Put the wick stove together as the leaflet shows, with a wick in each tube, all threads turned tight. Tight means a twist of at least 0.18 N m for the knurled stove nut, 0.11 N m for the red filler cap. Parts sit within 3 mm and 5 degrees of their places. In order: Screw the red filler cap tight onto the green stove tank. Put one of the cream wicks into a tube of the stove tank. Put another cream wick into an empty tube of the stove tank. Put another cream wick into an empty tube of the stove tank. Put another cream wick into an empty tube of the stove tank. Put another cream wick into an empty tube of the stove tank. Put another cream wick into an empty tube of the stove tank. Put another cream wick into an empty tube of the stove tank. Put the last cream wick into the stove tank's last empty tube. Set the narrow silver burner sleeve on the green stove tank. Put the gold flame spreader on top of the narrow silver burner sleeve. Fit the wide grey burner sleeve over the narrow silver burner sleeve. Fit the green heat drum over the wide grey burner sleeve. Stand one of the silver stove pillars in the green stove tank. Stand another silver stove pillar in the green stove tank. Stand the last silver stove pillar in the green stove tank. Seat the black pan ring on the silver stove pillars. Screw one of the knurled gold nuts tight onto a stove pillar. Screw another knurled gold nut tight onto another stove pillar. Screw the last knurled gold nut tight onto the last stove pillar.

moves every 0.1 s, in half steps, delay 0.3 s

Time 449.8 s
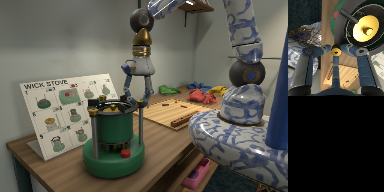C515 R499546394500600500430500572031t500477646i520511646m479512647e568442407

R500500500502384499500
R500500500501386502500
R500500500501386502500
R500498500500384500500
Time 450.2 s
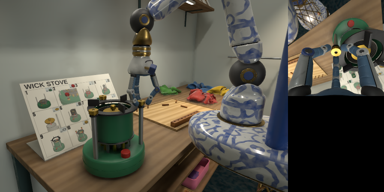C515 R499546394500600500400500493032t500476647i520511646m479512647e568442409

R500498500502384499500
R500500500501386502500
R500500500501386502500
R501500502501386502500
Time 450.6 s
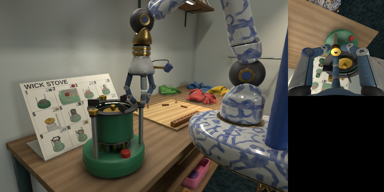C515 R499546394500600500441500419032t500476647i520511646m479512647e567443411

R500500500500384500500
R502500499502386499500e495504524
R500500500503386501500
R500498500501386502500
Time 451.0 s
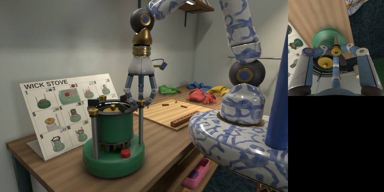C515 R499546394500600500523500403032t500476647i520511646m479512647e567443414

R500498500501386502500
R501500502501386502500
R501500502500386500500
R500500500500394500500e487516547
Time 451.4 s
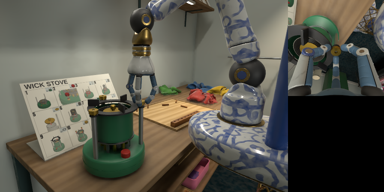C515 R499546394500600500589500454032t500476647i520511646m479512647e566444419

R500500500500432500500
hold
hold
hold
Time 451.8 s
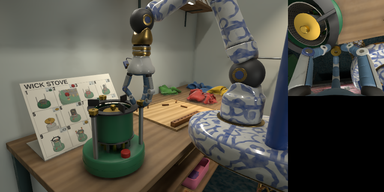C515 R499546394500600500597500524032t500476647i520511646m479512647e564447427

R500500500500506500500t500504500i498499500m503499500
R500500500500516500500t500506500i496498500m504498500
R502500499500540500500m504497500
R502500499500568500500t500502499i499499499m502499499
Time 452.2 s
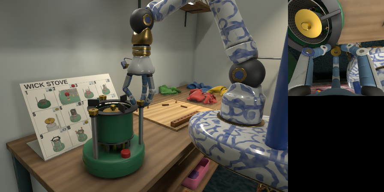C515 R499546394500600500597500524031t500477647i520511646m479512647e564447427

R502498499500590500500t500505497i495497497m506497497
R500498500500602500500t500509495i491495495m510495495
R500500500500608500500t500510496i489494495m510493495
R500500500498608501500t500510496
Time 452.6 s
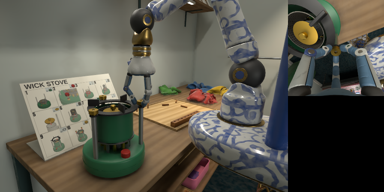C515 R499546394500600500597500477024t500480647i518509646m483510646e565445421

R502498499497608499500
R502498499499608498500
R500500500499610498500i490495496
R500500500499610498500
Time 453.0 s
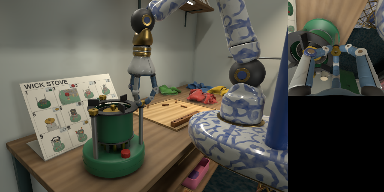C515 R499546394499600500550500414022t500481646i516509645m484509646e567443416

R502498499499610498500
R502500499500608500500
R502500499500608500500
R500500500499608498500
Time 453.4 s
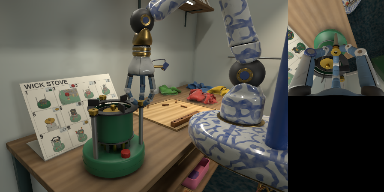C515 R499546394500600500470500404022t500481646i516509646m484509646e567443412

R500500500499610498500
R500500500499610498500
R500500500498610501500
R502500499500610500500
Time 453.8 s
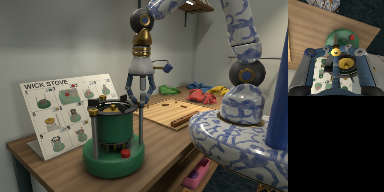C515 R499546394500600501410501456022t500481646i516509646m484510646e567443410

R502500499499608498500
R500500500499608498500
R500500500500610500500i491493495m510492495
R500500500500610500500
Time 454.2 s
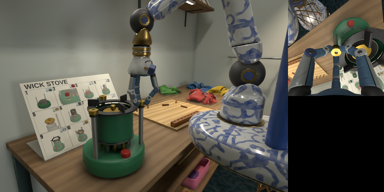C515 R499546394501600500407501537022t500482646i516510646m484510646e567442408

R500500500498608501500
R500500500498610501500
R502500499500610500500
R502500499499608498500
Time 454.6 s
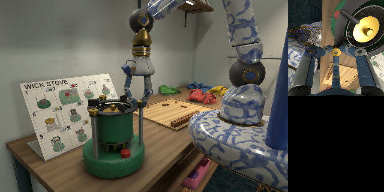C515 R499546394500600500464500593021t500482646i516509646m484510646e568442406

R500500500499608498500
R500500500500610500500
R500500500500610500500
R500500500500602500500
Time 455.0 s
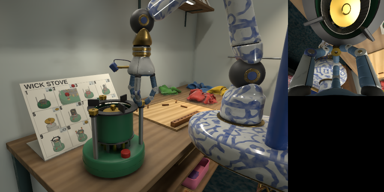C515 R499546394500600500544500590022t500481646i517509646m484510646e568442405

R500500500500562500500
R500500500500522500500
Rm508493495
hold
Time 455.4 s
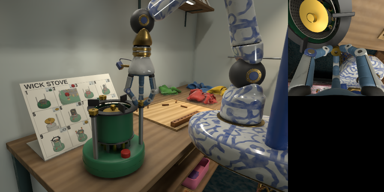C515 R499547394500600500591500542022t500481646i517509646m484510646e569442404

Rt500507497i492496496m506494496
R500500500500492500500t500502499i497498499m502498499
R500500500500478500500t500499500i501500500m500501500
R500500500500442500500t500499500m499501500
R500500500500406500500t500498500i502500500m499501500
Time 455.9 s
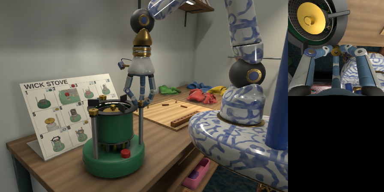C515 R499547394500600500591500541022t500481646i517509646m484510646e568442404

R501500502500388500500t500498500i502501500m498501500
R501500502500384500500t500498500m499501500
R500500500501384502500t500498500m499501500
R500500500501386502500m499501500
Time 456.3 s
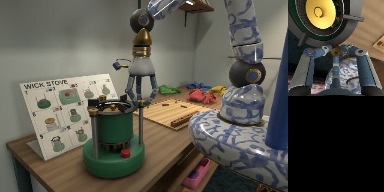C515 R499547394500600500559500581026t500479646i519510646m482510646e568442405

R502498499500386500500t500499500i501501500m498501500
R500498500500386500500e497500514
R498500501501386502500
R501500502501386502500
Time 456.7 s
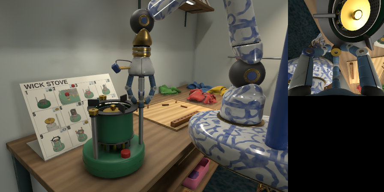C515 R499547394500600500476500597030t500477647i520511646m481511646e568442406

R502500499500384500500
R500500500502386499500
R498500501503386501500
R500498500501386502500
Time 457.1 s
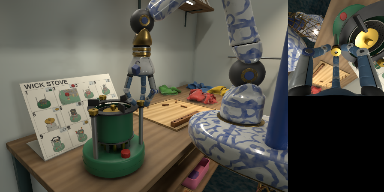C515 R499547394500600500410500544032t500477647i520512646m479512646e568442408

R502498499500386500500
R500500500500386500500
R500500500500384500500
R501500502501386502500
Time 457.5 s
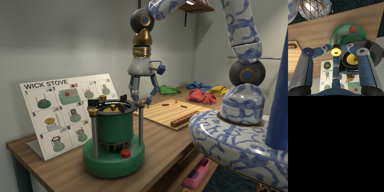C515 R499546394500600501408500461032t500477647i520512646m479512646e568442410

R501500502501386502500
R500500500503386501500
R500498500503386501500
R500498500500386500500e495506524
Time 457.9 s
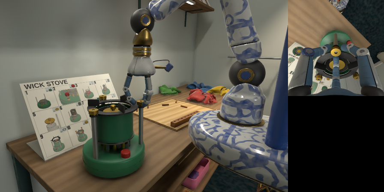C515 R499547394499600500470500405032t500477647i520512646m479512646e567443412

R500500500500384500500
R501500502501384502500
R502500499501386502500
R500500500501386502500
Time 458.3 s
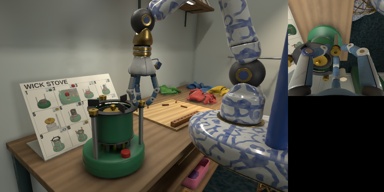C515 R499546394500600500553500415032t500477647i520512646m479512646e566444417

R498500501501386502500
R500500500500394500500e486518549
R503498501500434500500
hold
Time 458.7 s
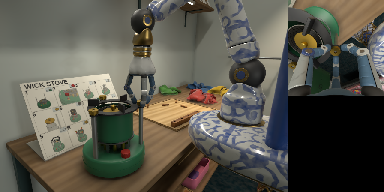C515 R499547394500600500599500486032t500477647i520512646m479512646e565446423

hold
R499500498
hold
R500500500t500503500i498499500m501499500
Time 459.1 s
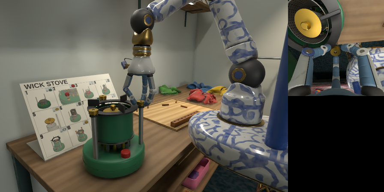C515 R499546394500600499596500526032t500477647i520512646m479512646e564447428

R500500500500506500500t500505500i496498500m503498500
R500500500500516500500t500505500
R500500500500540500500t500500499i496498501m503498501
R500500500500566500500t500501499i500499500m501499500
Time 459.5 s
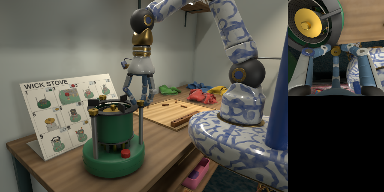C515 R499547394500600499597500525030t500478647i520511646m480512646e564447428

R500500500502590499500t500505498i496498498m503498498
R500500500499604498500t500508497i492496495m507496496
R500500500499608498500t500511496i488494494m511493494
R500500500499608498500
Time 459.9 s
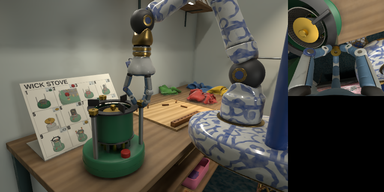C515 R499547394500600500599500488025t500479646i518510647m482510647e565445422

R500498500499608498500
R500498500499610498500
R500500500500610500500
R500500500500610500500
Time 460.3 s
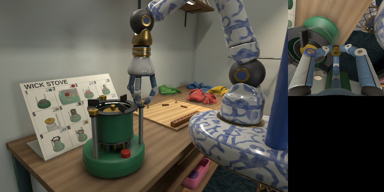C515 R499547394500600500559500419022t500482646i516509646m483510645e566444416

R499498498499608498500
R499500498499608498500
R500500500499610498500
R500500500500610500500
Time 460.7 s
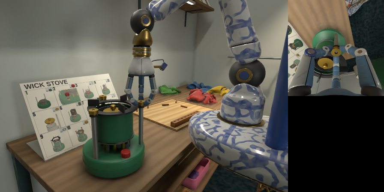C515 R499547394500600500481500402022t500482646i517509646m484510645e567443412

R500500500500610500500
R500500500498610501500
R498500501497608499500
R498500501497608499500
